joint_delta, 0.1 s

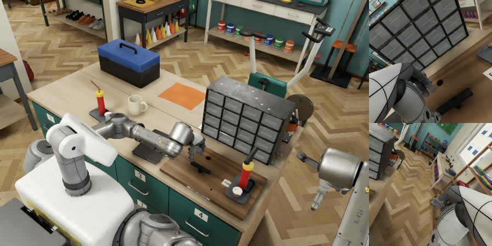R joints 51 125 -41 95 -72 65 -161, 462 -579 363, 0 0 -100, 93 -36 0, 104, tips 9 -10 133, 25 112 135, 7 113 135, -11 113 131. L joints 69 21 -63 113 37 -105 88, 591 -78 111, 1 0 -100, -100 4 -1, 41, tips 14 -22 134, 25 -79 136, 6 -79 136, -11 -43 71. Torso joints 708. Base. Camera -200 -466 1026, 67 39 -64, 54 -84 6

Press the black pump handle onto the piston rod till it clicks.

R500500499499501499499500 L499484490483490503508501t500500500i500500500m500500500r500500499 B500500500
